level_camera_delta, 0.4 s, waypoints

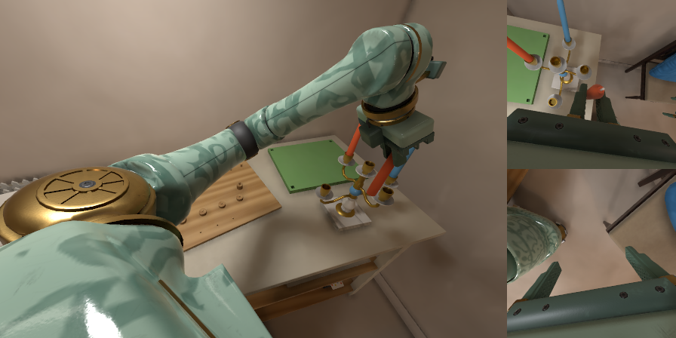R 440 618 -236, 0 100 0, 97 0 -25, 110. L 285 226 298, 55 83 12, 20 0 -98, 16. Base. Head 50 41. Camera 1390, 0 66 75, 100 0 0

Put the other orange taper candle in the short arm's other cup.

R500500500 L543513480499512499495
